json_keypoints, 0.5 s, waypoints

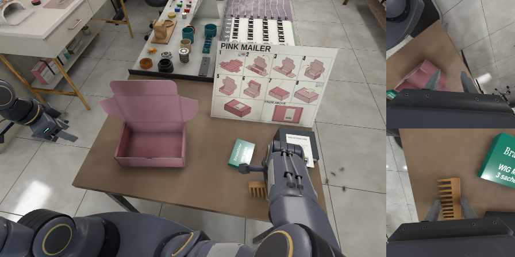R 300 -391 17, 1 -10 -99, 99 13 0, 49. L 332 247 162, 23 -14 -96, 60 80 2, 50. Base. Camera 49 -205 677, 56 12 -82, 16 -99 -3
{"right": {"points": [298.0, -378.7, 136.1, 265.1, -395.5, 16.8, 333.9, -386.6, 16.7]}, "left": {"points": [304.6, 264.5, 277.8, 352.9, 275.7, 163.0, 310.9, 219.2, 161.4]}, "base": [0.0, 0.0, 0.000]}

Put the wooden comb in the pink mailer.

{"right": {"points": [296.4, -369.0, 208.1, 267.8, -390.3, 88.8, 331.5, -371.9, 88.7]}, "left": {"points": [304.9, 264.1, 277.8, 353.2, 275.3, 163.0, 311.2, 218.9, 161.4]}}
